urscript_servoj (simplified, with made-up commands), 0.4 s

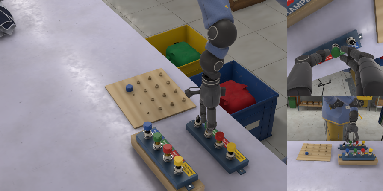R joints -27 132 15 120 -55 23 -61, 621 -470 995, 0 1 -100, -92 -40 0, 30, tips 0 -27 176, 15 26 178, -15 26 178. Torso joints 626. Base. Camera 1848 -162 2124, -71 -32 -62, -38 92 -4
servoj([-0.4649, 2.2992, 0.2665, 2.0924, -0.9662, 0.4002, -1.0571])
rq_move(204)
set_thumb([0.000, -0.027, 0.176])
set_index([0.015, 0.026, 0.178])
set_middle([-0.015, 0.026, 0.178])
set_torso([0.626])
set_base([0.000, 0.000, 0.0000])

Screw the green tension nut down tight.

servoj([-0.4421, 2.3546, 0.1982, 2.1020, -0.8833, 0.4137, -1.8192])
set_thumb([0.000, -0.026, 0.177])
